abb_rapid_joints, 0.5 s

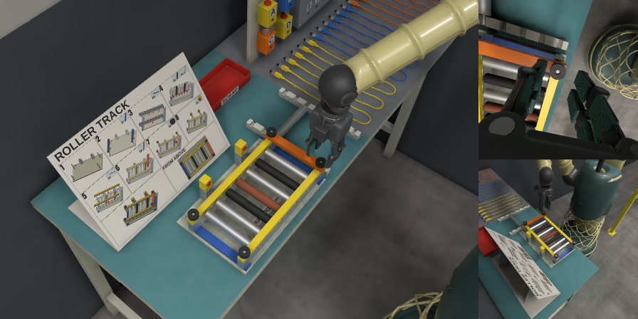R joints 157 26 38 116 -38 -66 151, 590 -102 133, 0 0 -100, -98 20 0, 42. Torso joints 405. Base. Camera 424 652 1151, 27 -51 -82, -88 -47 0
MoveAbsJ [157.3,26.0,38.4,116.0,-37.6,-65.6,151.0], vmax, fine, tool0;
g_MoveTo 41.7;
Set_torso [404.9];
Set_base [0.0,0.0,0.0];

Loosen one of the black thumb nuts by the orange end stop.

MoveAbsJ [156.9,26.0,37.8,116.7,-38.2,-64.3,151.2], vmax, fine, tool0;
g_MoveTo 41.2;
Set_base [-0.2,0.0,0.0];
